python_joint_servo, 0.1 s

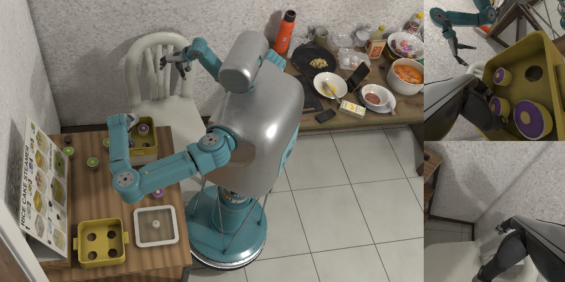R joints 29 13 -13 127 9 -108 19, 480 -201 132, 0 0 -100, 100 0 0, 96, tips 15 -12 123, 21 106 124, 4 106 125. L joints 75 54 -80 108 89 -49 -51, 486 160 99, 31 1 -95, 4 100 2, 24, tips 15 -19 124, 15 -71 125, 6 -45 63. Torso joints 291. Base. Camera -186 1049 1624, 18 -55 -81, -88 -46 12
right.servo_j([0.511, 0.226, -0.232, 2.209, 0.156, -1.883, 0.335])
right.gripper.move(0.096)
right.move_thumb(0.015, -0.012, 0.123)
right.move_index(0.021, 0.106, 0.124)
right.move_middle(0.004, 0.106, 0.125)
left.servo_j([1.313, 0.944, -1.389, 1.886, 1.545, -0.851, -0.883])
left.gripper.move(0.024)
left.move_thumb(0.015, -0.019, 0.124)
left.move_index(0.015, -0.071, 0.125)
left.move_middle(0.006, -0.045, 0.063)
torso.move(0.291)
base.move(0.000, 0.000, 0.000)

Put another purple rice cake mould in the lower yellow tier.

left.servo_j([1.313, 0.945, -1.389, 1.888, 1.544, -0.850, -0.882])
left.gripper.move(0.026)
left.move_thumb(0.015, -0.017, 0.124)
left.move_index(0.015, -0.073, 0.125)
left.move_middle(0.006, -0.044, 0.064)
